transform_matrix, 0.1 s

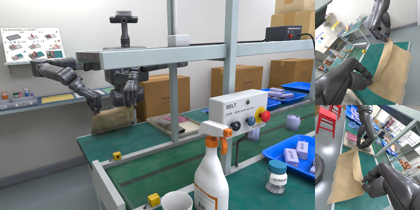R 402 -352 144, 3 6 -100, 54 84 7, 0, tips 16 39 123, 24 51 126, 5 41 122, -10 43 56, -22 42 51. L 401 -172 146, 5 -4 -100, -77 64 -7, 0, tips 15 -37 126, 23 -48 125, 7 -50 126, -10 -43 56, -22 -42 51. Base. Camera 1482 -620 461, -83 49 -27, 51 86 -5
right matrix: -0.841 0.540 0.033 0.402 0.541 0.839 0.060 -0.352 0.005 0.068 -0.998 0.144; gripper: 0.000; thumb: 0.016 0.039 0.123; index: 0.024 0.051 0.126; middle: 0.005 0.041 0.122; ring: -0.010 0.043 0.056; little: -0.022 0.042 0.051
left matrix: -0.640 -0.766 0.052 0.401 -0.768 0.639 -0.040 -0.172 -0.003 -0.066 -0.998 0.146; gripper: 0.000; thumb: 0.015 -0.037 0.126; index: 0.023 -0.048 0.125; middle: 0.007 -0.050 0.126; ring: -0.010 -0.043 0.056; little: -0.022 -0.042 0.051
base: 0.000 0.000 0.000

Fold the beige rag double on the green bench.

right matrix: -0.841 0.540 0.036 0.425 0.541 0.839 0.058 -0.353 0.001 0.068 -0.998 0.133; thumb: 0.017 0.051 0.119; index: 0.021 0.041 0.121; middle: 0.005 0.038 0.121; ring: -0.010 0.044 0.056; little: -0.021 0.042 0.051
left matrix: -0.640 -0.766 0.053 0.424 -0.768 0.639 -0.042 -0.172 -0.002 -0.068 -0.998 0.135; thumb: 0.017 -0.059 0.117; index: 0.021 -0.039 0.121; middle: 0.006 -0.040 0.120
